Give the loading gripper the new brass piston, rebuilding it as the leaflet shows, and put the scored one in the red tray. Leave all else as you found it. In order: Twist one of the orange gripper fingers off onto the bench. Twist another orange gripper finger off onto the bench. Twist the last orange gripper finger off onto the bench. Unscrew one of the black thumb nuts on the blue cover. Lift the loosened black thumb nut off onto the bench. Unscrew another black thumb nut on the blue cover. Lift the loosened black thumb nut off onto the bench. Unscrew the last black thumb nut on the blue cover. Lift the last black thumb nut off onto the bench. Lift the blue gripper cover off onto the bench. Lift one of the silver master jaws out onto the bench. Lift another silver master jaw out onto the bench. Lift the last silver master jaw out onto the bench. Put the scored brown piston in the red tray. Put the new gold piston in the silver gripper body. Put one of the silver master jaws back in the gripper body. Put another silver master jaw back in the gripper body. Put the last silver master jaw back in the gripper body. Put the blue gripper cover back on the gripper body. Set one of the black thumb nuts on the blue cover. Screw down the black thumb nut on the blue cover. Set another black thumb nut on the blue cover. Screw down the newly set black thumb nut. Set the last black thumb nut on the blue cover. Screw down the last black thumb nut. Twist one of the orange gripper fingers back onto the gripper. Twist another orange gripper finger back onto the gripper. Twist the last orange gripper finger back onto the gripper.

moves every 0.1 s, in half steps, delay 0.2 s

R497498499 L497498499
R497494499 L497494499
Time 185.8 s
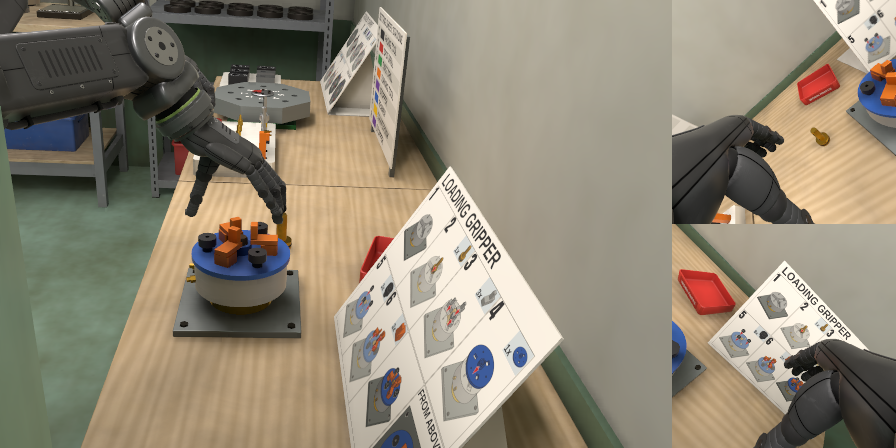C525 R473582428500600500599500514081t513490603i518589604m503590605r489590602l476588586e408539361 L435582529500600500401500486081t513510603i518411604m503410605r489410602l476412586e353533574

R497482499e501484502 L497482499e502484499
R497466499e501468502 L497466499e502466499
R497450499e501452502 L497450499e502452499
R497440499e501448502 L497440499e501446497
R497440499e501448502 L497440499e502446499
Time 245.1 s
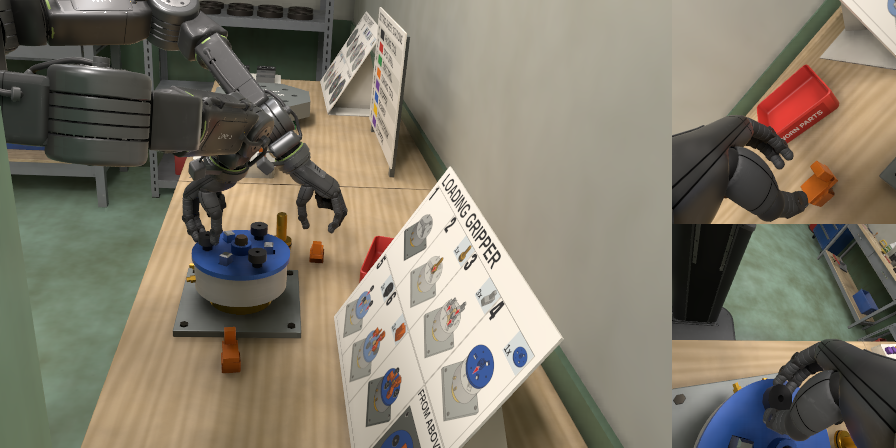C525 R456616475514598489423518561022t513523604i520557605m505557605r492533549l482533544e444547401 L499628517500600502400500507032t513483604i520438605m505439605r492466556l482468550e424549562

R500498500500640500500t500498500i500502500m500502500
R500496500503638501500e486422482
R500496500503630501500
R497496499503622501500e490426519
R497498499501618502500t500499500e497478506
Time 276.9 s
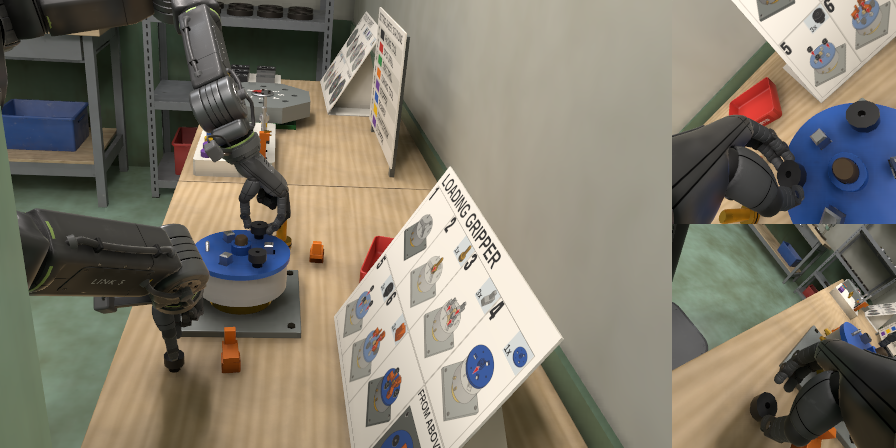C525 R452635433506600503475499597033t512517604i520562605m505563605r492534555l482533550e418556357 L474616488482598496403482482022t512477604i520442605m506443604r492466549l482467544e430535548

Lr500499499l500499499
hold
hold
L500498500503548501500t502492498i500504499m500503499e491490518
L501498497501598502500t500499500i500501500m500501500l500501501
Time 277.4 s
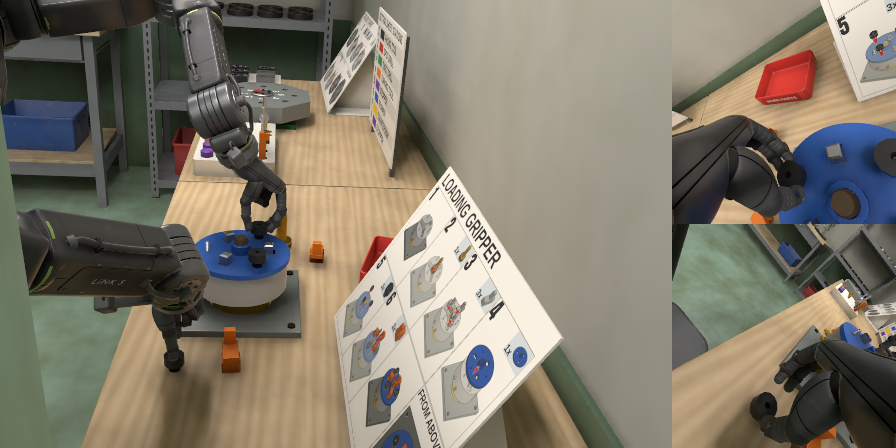C525 R452635433506600503475499597033t512517604i520562605m505563605r492534555l482533550e418556357 L474616488485599491415483449022t513478604i519443605m506444604r492465548l482466543e432535543

L499498498501636502500t500501500i500499500m500499500r500501501e477492555
L497498499500646500500t499501500i500498500m500498500
L495498498499644498500t500502500i500497500m500498500
L496498497497640499500m500498500
L496498497497638499500t500501500
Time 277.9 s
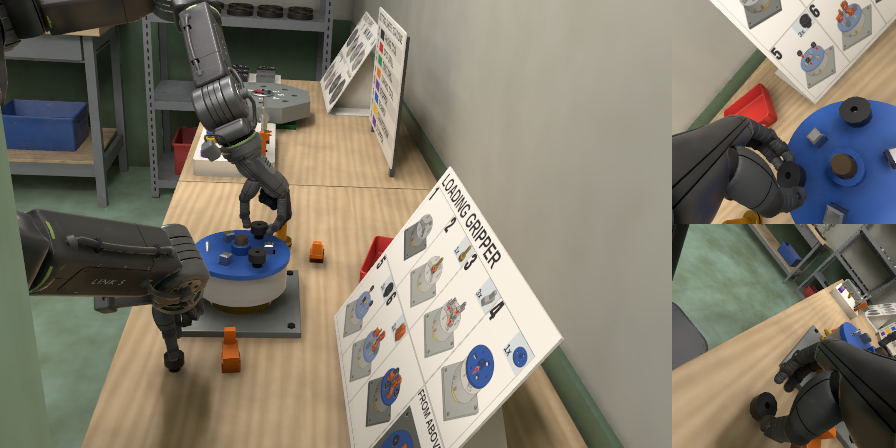C525 R452635433506600503475499597033t512517604i520562605m505563605r492534555l482533550e418556357 L475616488482598503402482512025t513480605i520441605m505442605r492466548l482467544e429534550

L497498499498636501500i500501500e497568524
L497498499498638501500t500501500i500501500r500500502l500500501
L496500500498642501500t500499500i501500500r500500505l500501505
L494500501498646501500t500496500i500505500m500504500r500500507l500501506
L491500500498648501500e527552443
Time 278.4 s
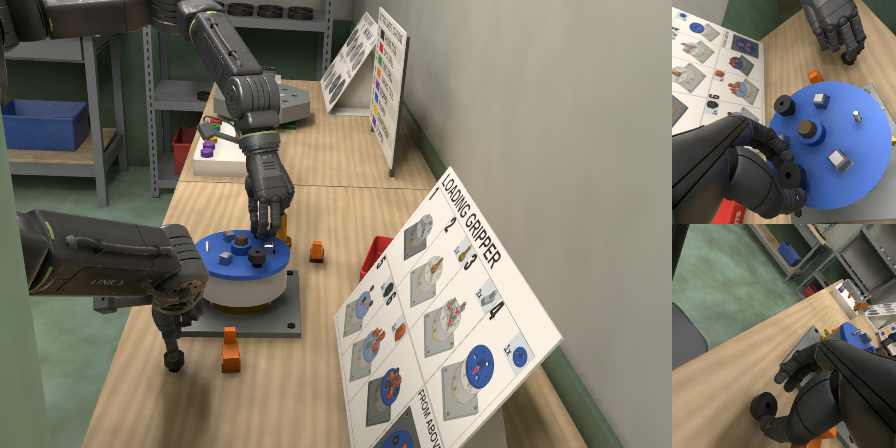C525 R452635433506600503475499597033t512517604i520562605m505563605r492534555l482533550e418556357 L475616488495598519470481594028t513481604i520440605m505440605r492466550l482467545e427546556

L493498499498588501500m500504500e521526458
L497498499498494501500t500496499i500502499m500501499
L501498502500408500500t500489497i499503499m500502499r500500498l501499498e485474535
L500498504500366500500t501483495i499505498m500504498
L499498503499356498500r500500497
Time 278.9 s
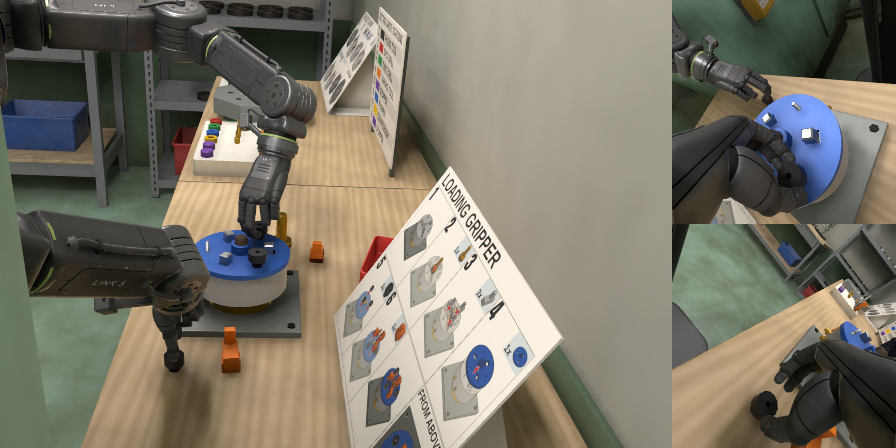C525 R452635432506600503475499597033t512517604i520562605m505563605r492534555l482533550e418556357 L475616488505598518528482594024t513480605i520443605m505443605r492466556l482468550e429551553

L500498500496358497500i499508498m500507498l500500498e489430513
L500498500496362497500r499500498l500500498e494442501
L499498503499362498500r499500498e502466490
L499498503499358498500r500500498l500500498
L499498503499354498500
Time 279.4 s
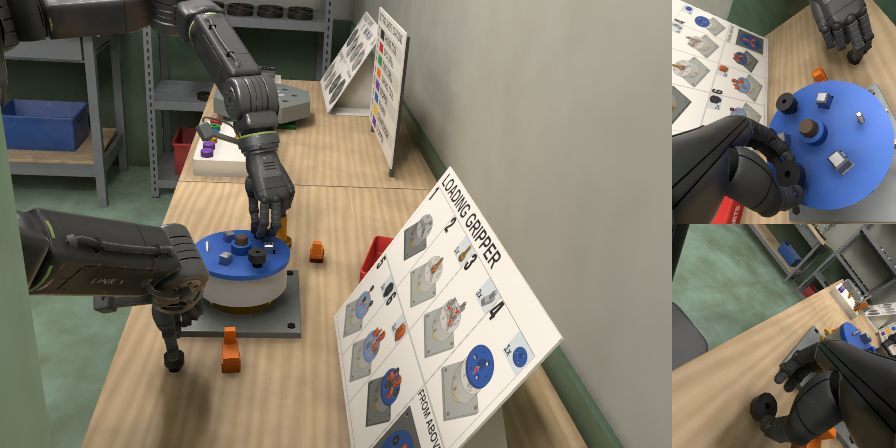C525 R452635433506600503475499597033t512517604i520562605m505563605r492534555l482533550e418556357 L475616488489598515440482578022t512477604i520443605m506443605r492466553l482467547e426540557

L499498503498352496500t504486496r500500498l500499498e525498449
L500498504501350497500e530488428
L499496503501388497500t502492498i499504499m500504499l500500499e524468429
L500496500502478499500t500498500i500501500m500501500r500500501l500501501
L500498500502570499500t499500500i500499500m500499500e489478517
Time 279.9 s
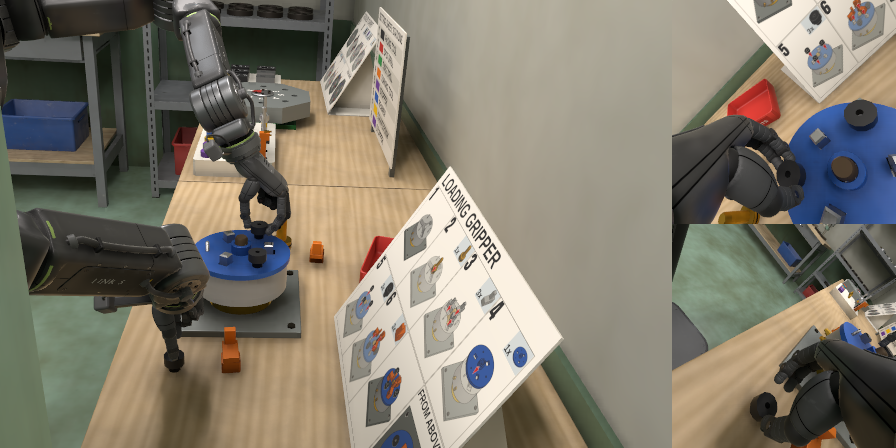C525 R452635433506600503475499597033t512517604i520562605m505563605r492534555l482533550e418556357 L474616488482598496403482484022t512477604i520443605m506443605r492466550l482466544e430538550

L497498499503626501500t500501500i500498500m500498500
L496498500502644499500t500501500i500497500m500497500
L496498500500644500500m500498500
L497498499500640500500m500499500
L497498499498636501500m500501500
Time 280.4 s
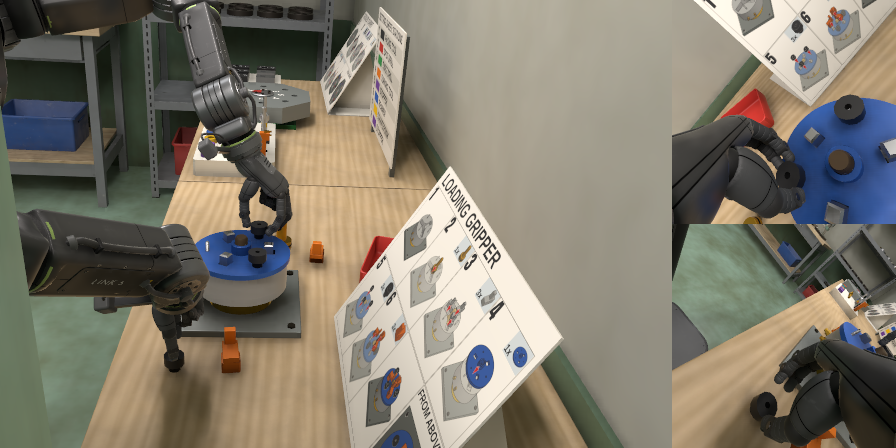C525 R452635433506600503475499597033t512517604i520562605m505563605r492534555l482533550e418556357 L474616488482598504403482519026t512480604i520441605m505440605r492466551l482467545e428534551

L497498499498636501500i500501500
L497498499498640501500t500501500r500500501l500500501
L496500500498646501500t501497500m500501500r500500505l501500505e516572478
L493500499496648502500t501496500i500504500m500504500
L493498499496638502500t501499500i499500500m500500501e527544443
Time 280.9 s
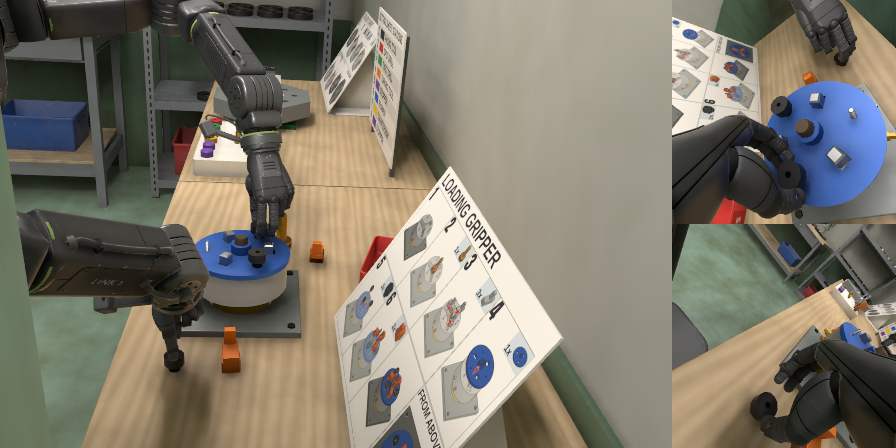C525 R452635433506600503475499597033t512517604i520562605m505563605r492534555l482533550e418556357 L475616488496598519477480595027t512480605i520440605m505440605r492466551l482467546e428546556

L495498498496560502500t501496499i499502500m500502500l500500501
L497498499500464500500t500489497i499503499m500504498r500500498l500500498e495490512
L501498502501390497500t500485495i499506498m500506497
L499498503499360498500t501487496i500505499m500504498e478442541
L501498502496356497500t502487497i499506499m500505499r500500498l501500498
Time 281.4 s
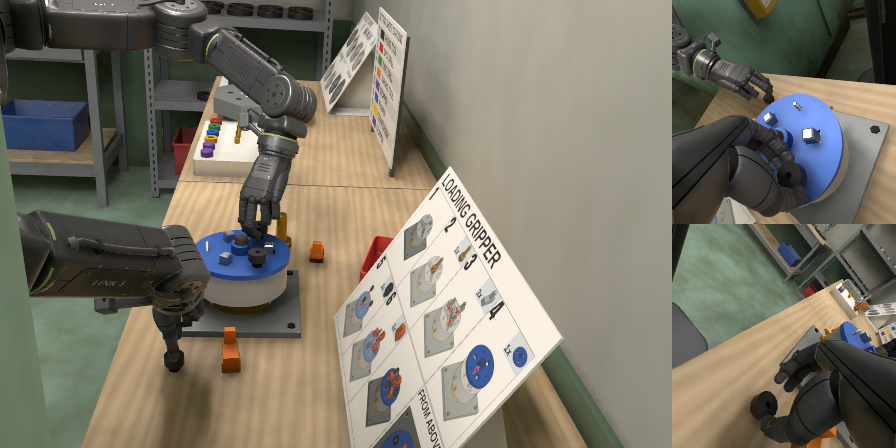C525 R452635433506600503475499597033t512517604i520562605m505563605r492534555l482533550e418556357 L475616488504598518522481596023t512478604i520442605m505443605r492466555l482467549e429549553

L500496500497360499500t503488497r500500498
L500498500497364499500m499506498r500500498l501500498e497442490
L498498501497366499500r500500498l500500498
L499498503499362498500
L500498504501356497500m500504499r500500498l500500498
